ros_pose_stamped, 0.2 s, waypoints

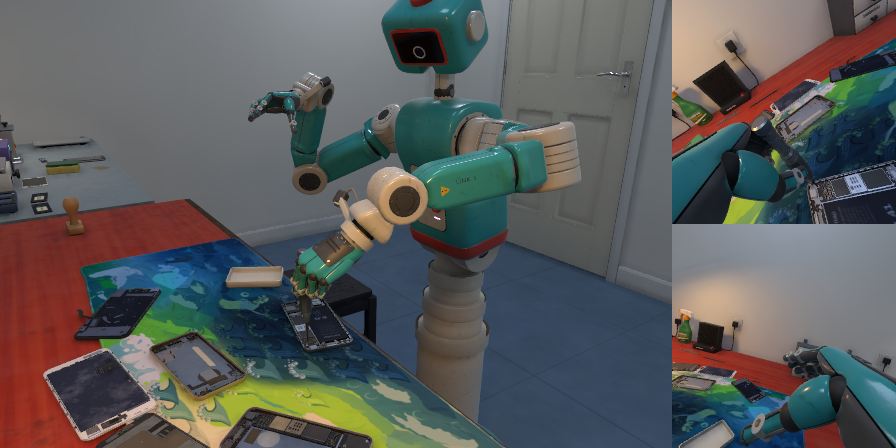R 355 -127 998, 45 66 -60, 88 -21 43, 63, tips 10 -8 81, 14 69 82, 3 70 83, -8 70 80, -19 69 68. L 486 226 833, 10 -39 -91, -99 -14 -5, 5, tips 11 -20 82, 11 -40 83, 4 -30 43, -6 -28 37, -14 -27 35. Camera 745 728 1108, -49 -81 -31, -85 52 -1
right_pose: {position: {x: 0.3554, y: -0.1273, z: 0.9975}, orientation: {x: -0.642, y: -0.623, z: -0.438, w: 0.088}}
right_gripper: {position: 0.0634}
right_thumb: {thumb_x: 0.0098, thumb_y: -0.0076, thumb_z: 0.0813}
right_index: {index_x: 0.0139, index_y: 0.0694, index_z: 0.0821}
right_middle: {middle_x: 0.0026, middle_y: 0.0698, middle_z: 0.0827}
right_ring: {ring_x: -0.0083, ring_y: 0.0701, ring_z: 0.0803}
right_little: {little_x: -0.0186, little_y: 0.0686, little_z: 0.0676}
left_pose: {position: {x: 0.4855, y: 0.2259, z: 0.8330}, orientation: {x: 0.734, y: -0.647, z: 0.170, w: 0.116}}
left_gripper: {position: 0.0052}
left_thumb: {thumb_x: 0.0114, thumb_y: -0.0195, thumb_z: 0.0817}
left_index: {index_x: 0.0114, index_y: -0.0396, index_z: 0.0835}
left_middle: {middle_x: 0.0040, middle_y: -0.0297, middle_z: 0.0427}
left_ring: {ring_x: -0.0063, ring_y: -0.0282, ring_z: 0.0375}
left_little: {little_x: -0.0141, little_y: -0.0270, little_z: 0.0345}

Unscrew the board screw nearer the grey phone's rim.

right_pose: {position: {x: 0.3554, y: -0.1281, z: 0.9973}, orientation: {x: -0.642, y: -0.623, z: -0.439, w: 0.088}}
left_pose: {position: {x: 0.4881, y: 0.2234, z: 0.8321}, orientation: {x: 0.559, y: -0.802, z: 0.140, w: 0.154}}
left_gripper: {position: 0.0000}
left_thumb: {thumb_x: 0.0124, thumb_y: -0.0285, thumb_z: 0.0790}
left_index: {index_x: 0.0117, index_y: -0.0305, index_z: 0.0801}
left_ring: {ring_x: -0.0063, ring_y: -0.0283, ring_z: 0.0373}
left_little: {little_x: -0.0139, little_y: -0.0270, little_z: 0.0345}
